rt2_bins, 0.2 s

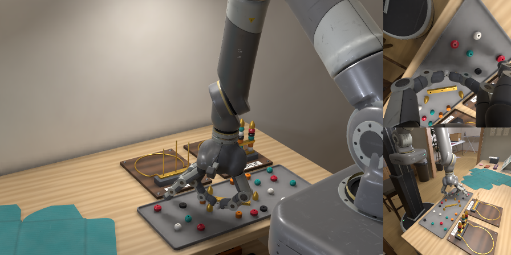R 524 -94 41, 4 2 -100, 89 46 5, 8, tips 0 -18 158, 30 116 164, 0 13 160, -30 116 164. Camera -307 724 782, 68 -60 -42, -65 -76 3

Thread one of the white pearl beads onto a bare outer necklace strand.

0 149 129 156 128 128 128 247 128 128 128 128 128 128 128 128 128 128 128 128
